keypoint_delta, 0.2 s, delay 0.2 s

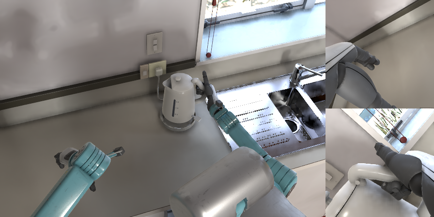R 129 1179 1117, -93 -3 38, 37 5 93, 0, tips 64 96 80, 19 38 67, 5 42 62. L -218 982 587, 0 100 0, 75 0 -67, 96, tips 15 12 123, 21 -106 124, 4 -106 125. Camera 2179, 1 76 65, 100 -2 0

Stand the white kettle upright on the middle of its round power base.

R500496498499499500499499500t500500500i501502496m500500500 L500500498500499501500499501
